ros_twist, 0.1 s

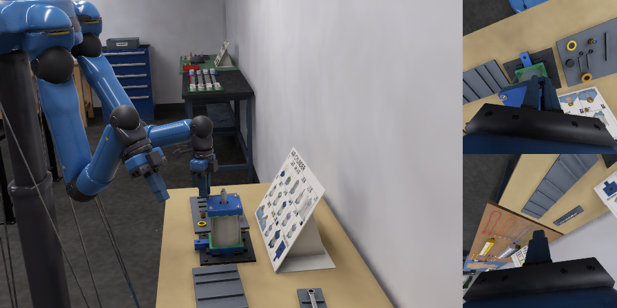R 383 -469 333, 40 -33 -86, 64 77 0, 0. L 487 -126 194, 0 0 -100, 46 89 -1, 11. Base. Camera 504 -1656 843, 5 95 -32, 100 -6 -3

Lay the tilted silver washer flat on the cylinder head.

right_twist: {linear: {x: 0.000, y: 0.000, z: 0.000}, angular: {x: 0.00, y: 0.00, z: 0.00}}
right_gripper: {position: 0.000}
left_twist: {linear: {x: 0.000, y: 0.000, z: 0.000}, angular: {x: 0.00, y: 0.00, z: 0.00}}
left_gripper: {position: 0.008}
cmd_vel: {linear: {x: 0.000, y: 0.000}, angular: {z: 0.00}}
